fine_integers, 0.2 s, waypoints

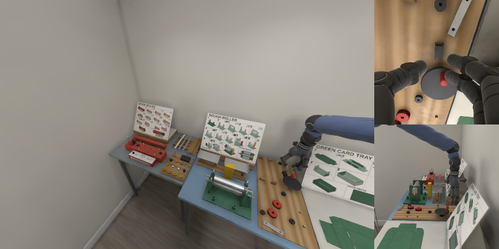R 925 -378 113, -1 0 -100, 13 -99 0, 30, tips 0 -27 177, 15 26 178, -15 25 178. Base. Camera 139 30 828, 75 35 -56, 42 -91 -1
92463,-37800,11339,-31325,-2051,128,3015,0,-2701,17653,1517,2587,17766,-1517,2541,17829,0,0,0

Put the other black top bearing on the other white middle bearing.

92893,-38321,9044,-31367,-2128,-14,3015,0,-2719,17622,1517,2576,17771,-1517,2530,17834,2,-4,-1
